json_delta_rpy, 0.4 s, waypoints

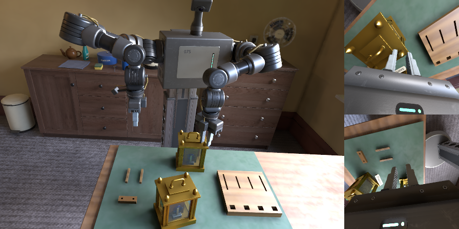R 379 -340 238, 0 0 -100, -99 17 0, 23. L 481 -49 180, 0 0 -100, 86 51 0, 24. Base. Camera 1220 -406 765, -84 22 -50, 22 97 7

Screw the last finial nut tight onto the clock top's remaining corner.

{"right": {"position": {"x": 0.0, "y": 0.1, "z": 0.0}}, "left": {"position": {"x": 0.2, "y": -0.4, "z": -0.2}, "rotation": {"roll": 0.0, "pitch": 0.0, "yaw": 29.2}, "grip": 0.00}}
